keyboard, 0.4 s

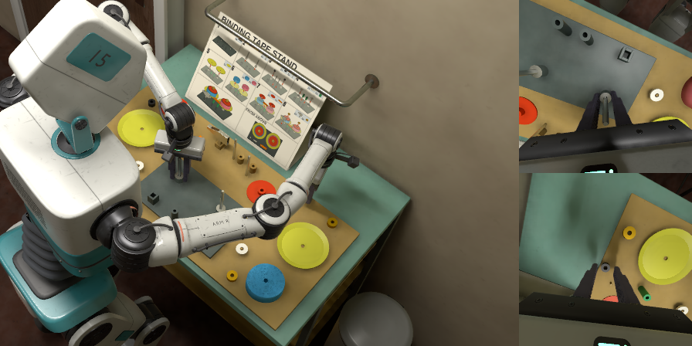R 310 1525 1012, 0 100 0, -42 0 -91, 39. L -66 1528 1049, 0 100 0, -99 0 16, 26. Base. Camera 1574, 9 82 57, 99 -11 0

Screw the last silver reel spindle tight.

L> e46 x5
